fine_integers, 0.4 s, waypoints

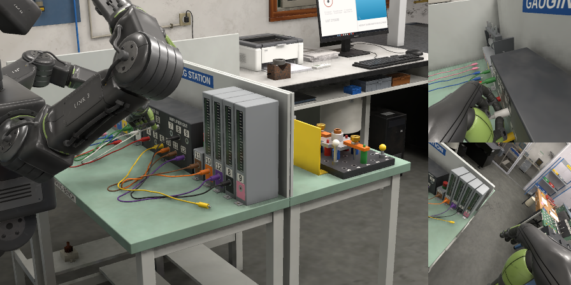R 302 -166 440, 0 0 -100, 100 0 0, 96, tips 15 -12 123, 21 106 124, 4 106 125, -13 107 122, -28 104 102. L 626 479 96, 49 3 -87, 1 -100 -3, 2, tips 16 -35 106, 18 -59 109, 7 -45 62, -10 -43 55, -22 -42 51. Base. Camera -256 -1347 710, 49 81 -31, 85 -53 -3
30172,-16591,44038,-22219,-22207,21,9600,1496,-1204,12306,2110,10565,12424,395,10633,12532,-1254,10668,12163,-2815,10436,10223,62562,47946,9621,-30107,6,-7959,229,1558,-3475,10614,1826,-5878,10870,652,-4530,6250,-981,-4321,5549,-2224,-4219,5060,0,0,0

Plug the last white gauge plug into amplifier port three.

30230,-16584,44026,-22215,-22204,31,9600,1492,-1200,12307,2113,10562,12425,393,10631,12533,-1256,10666,12164,-2816,10434,10224,59301,47818,11439,-30188,350,-7937,740,1478,-3259,10684,1788,-6339,10774,655,-4484,6285,-981,-4221,5649,-2177,-4177,5102,-12,5,5
